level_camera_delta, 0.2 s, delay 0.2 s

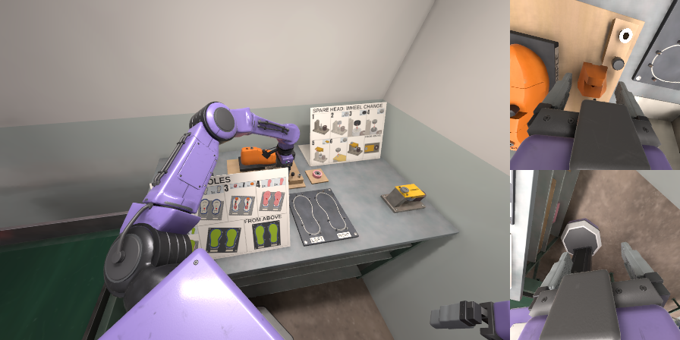R 377 416 -10, 0 100 0, 75 0 -66, 94. L 126 580 563, 0 100 0, 20 0 -98, 83. Base. Head 41 45. Camera 647, 0 71 70, 100 0 0

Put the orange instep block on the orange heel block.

R500500500 L499536501500500500500 B500500500
